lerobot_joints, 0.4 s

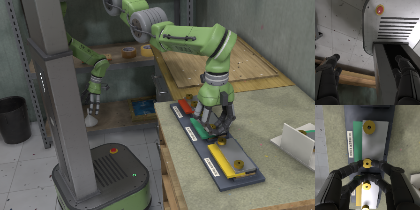R joints 87 41 18 42 136 126 62, 113 -778 923, 0 0 -100, 97 -23 0, 16, tips 18 -16 145, 18 16 146, -18 5 142, -18 -5 142. L joints -5 -20 -12 79 158 85 -111, 58 188 552, -42 0 -91, 0 -100 0, 126, tips 18 74 147, 18 -74 147, -18 -74 147, -18 74 147. Torso joints 749. Base. Camera -415 -1376 1465, 43 75 -50, 85 -53 -5
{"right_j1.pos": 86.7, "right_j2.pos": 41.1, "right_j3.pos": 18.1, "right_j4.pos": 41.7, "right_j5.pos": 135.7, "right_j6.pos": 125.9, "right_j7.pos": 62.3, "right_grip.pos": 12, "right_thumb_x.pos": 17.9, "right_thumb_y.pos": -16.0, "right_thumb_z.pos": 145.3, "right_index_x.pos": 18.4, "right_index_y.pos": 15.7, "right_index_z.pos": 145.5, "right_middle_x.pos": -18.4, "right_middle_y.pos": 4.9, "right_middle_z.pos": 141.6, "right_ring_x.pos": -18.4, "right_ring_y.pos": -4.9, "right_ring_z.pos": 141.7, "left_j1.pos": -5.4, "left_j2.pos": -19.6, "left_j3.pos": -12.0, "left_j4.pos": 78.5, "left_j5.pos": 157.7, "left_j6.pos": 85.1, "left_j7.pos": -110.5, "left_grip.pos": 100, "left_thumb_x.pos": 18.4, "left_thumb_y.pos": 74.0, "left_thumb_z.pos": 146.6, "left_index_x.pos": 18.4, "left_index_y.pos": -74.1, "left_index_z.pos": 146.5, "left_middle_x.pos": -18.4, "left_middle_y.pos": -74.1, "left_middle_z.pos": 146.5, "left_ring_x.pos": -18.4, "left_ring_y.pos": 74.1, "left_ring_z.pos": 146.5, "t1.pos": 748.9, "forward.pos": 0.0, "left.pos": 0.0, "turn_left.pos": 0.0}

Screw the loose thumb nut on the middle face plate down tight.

{"right_j1.pos": 87.1, "right_j2.pos": 40.6, "right_j3.pos": 17.5, "right_j4.pos": 43.7, "right_j5.pos": 135.1, "right_j6.pos": 126.8, "right_j7.pos": 73.2, "right_grip.pos": 1, "right_thumb_x.pos": 18.2, "right_thumb_y.pos": 10.5, "right_thumb_z.pos": 131.6, "right_index_x.pos": 18.4, "right_index_y.pos": -21.4, "right_index_z.pos": 124.4, "right_middle_x.pos": -18.4, "right_middle_y.pos": -19.1, "right_middle_z.pos": 125.8, "right_ring_x.pos": -18.4, "right_ring_y.pos": 19.1, "right_ring_z.pos": 125.9, "left_j1.pos": -5.4, "left_j2.pos": -19.6, "left_j3.pos": -12.0, "left_j4.pos": 78.5, "left_j5.pos": 157.7, "left_j6.pos": 85.1, "left_j7.pos": -110.5, "left_grip.pos": 100, "left_thumb_x.pos": 18.4, "left_thumb_y.pos": 74.0, "left_thumb_z.pos": 146.6, "left_index_x.pos": 18.4, "left_index_y.pos": -74.1, "left_index_z.pos": 146.5, "left_middle_x.pos": -18.4, "left_middle_y.pos": -74.1, "left_middle_z.pos": 146.5, "left_ring_x.pos": -18.4, "left_ring_y.pos": 74.1, "left_ring_z.pos": 146.5, "t1.pos": 749.0, "forward.pos": 0.0, "left.pos": 0.1, "turn_left.pos": 0.0}
